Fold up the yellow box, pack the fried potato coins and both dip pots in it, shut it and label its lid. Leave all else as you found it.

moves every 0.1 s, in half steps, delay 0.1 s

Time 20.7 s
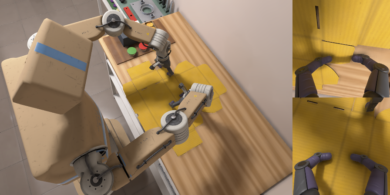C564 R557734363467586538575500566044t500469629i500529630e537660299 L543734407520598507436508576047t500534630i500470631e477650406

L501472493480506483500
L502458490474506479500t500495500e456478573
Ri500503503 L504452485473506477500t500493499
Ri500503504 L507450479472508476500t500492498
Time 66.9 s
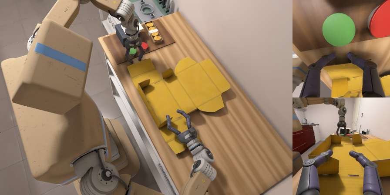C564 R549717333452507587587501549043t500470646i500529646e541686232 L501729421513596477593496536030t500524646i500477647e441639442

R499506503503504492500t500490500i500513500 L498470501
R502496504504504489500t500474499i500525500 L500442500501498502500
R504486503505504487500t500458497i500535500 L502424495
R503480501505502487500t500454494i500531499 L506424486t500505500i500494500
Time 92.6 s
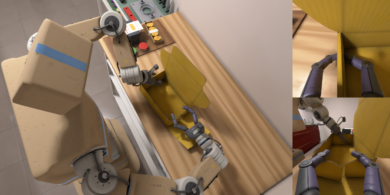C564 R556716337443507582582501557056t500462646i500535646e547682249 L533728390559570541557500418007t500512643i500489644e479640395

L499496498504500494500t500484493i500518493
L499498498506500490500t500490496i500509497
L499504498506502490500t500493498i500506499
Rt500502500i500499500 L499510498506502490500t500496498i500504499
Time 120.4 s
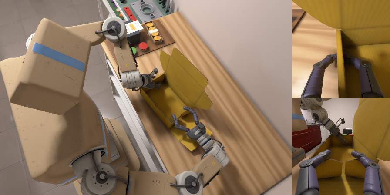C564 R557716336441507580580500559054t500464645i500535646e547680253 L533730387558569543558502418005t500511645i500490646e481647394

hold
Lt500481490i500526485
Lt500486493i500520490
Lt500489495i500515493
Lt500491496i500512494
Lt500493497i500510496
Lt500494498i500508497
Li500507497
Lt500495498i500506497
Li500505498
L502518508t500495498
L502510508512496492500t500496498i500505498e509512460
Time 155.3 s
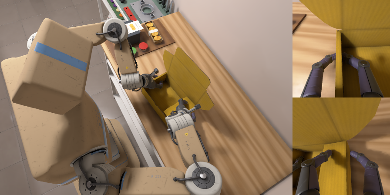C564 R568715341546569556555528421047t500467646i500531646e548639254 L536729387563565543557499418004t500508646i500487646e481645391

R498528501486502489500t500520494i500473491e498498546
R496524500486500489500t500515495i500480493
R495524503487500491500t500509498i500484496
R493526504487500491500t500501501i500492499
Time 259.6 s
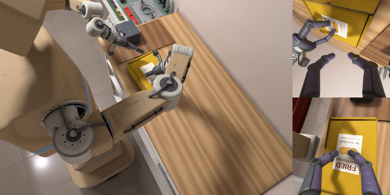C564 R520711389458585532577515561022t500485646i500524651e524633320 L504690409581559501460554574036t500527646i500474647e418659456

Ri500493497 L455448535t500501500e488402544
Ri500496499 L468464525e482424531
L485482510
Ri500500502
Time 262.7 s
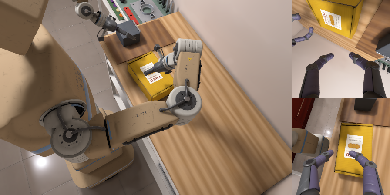C564 R520688376458585532577515562041t500471646i500528647e534623302 L494679418580560501459553574040t500529646i500472647e415641465

hold
hold
hold
hold
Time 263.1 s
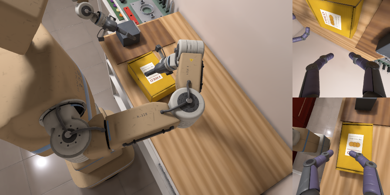C564 R520687375458585532577515562041t500471646i500528647e535621300 L495680418580560502459553574040t500529646i500472647e415641465

hold
R500496496 L497494495
hold
hold
hold
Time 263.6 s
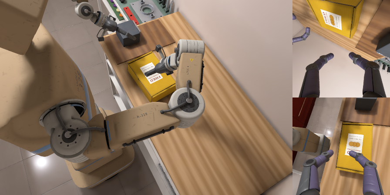C564 R520687374458585532577515562041t500471646i500528647e535621300 L494679418580560501459553574040t500529646i500472647e415640465

hold
hold
hold
hold
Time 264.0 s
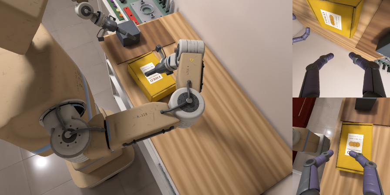C564 R520687374458585532577515562041t500471646i500528647e535621300 L494679418580560501459553574040t500529646i500472647e415640465

hold
hold
hold
hold
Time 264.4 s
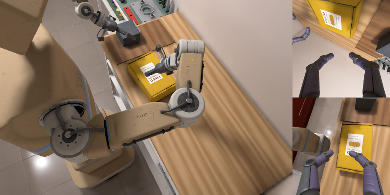C564 R520687374458585532577515562041t500471646i500528647e535621300 L494679418580560502459553574040t500529646i500472647e415640465

done
